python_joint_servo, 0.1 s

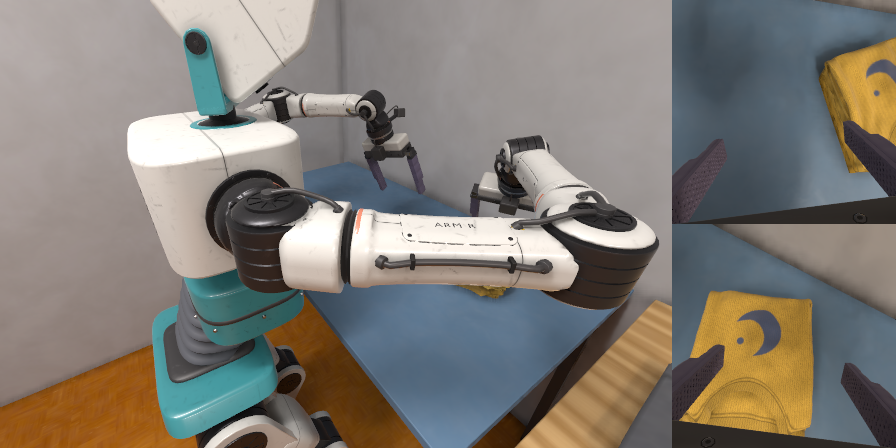R joints 90 42 -88 87 -102 59 23, 649 -175 167, 50 25 -83, 41 -91 -2, 128. L joints 98 34 -91 98 -101 77 80, 561 108 192, 38 -11 -92, 21 -96 20, 128. Torso joints 331. Base. Camera -33 -520 555, 43 75 -50, 85 -52 -4
right.servo_j([1.563, 0.737, -1.540, 1.514, -1.778, 1.038, 0.409])
right.gripper.move(0.128)
left.servo_j([1.711, 0.591, -1.586, 1.713, -1.755, 1.350, 1.403])
left.gripper.move(0.128)
torso.move(0.331)
base.move(0.000, 0.000, 0.000)

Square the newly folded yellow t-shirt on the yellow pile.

right.servo_j([1.579, 0.763, -1.544, 1.596, -1.780, 1.090, 0.453])
left.servo_j([1.726, 0.711, -1.563, 1.810, -1.678, 1.397, 1.317])
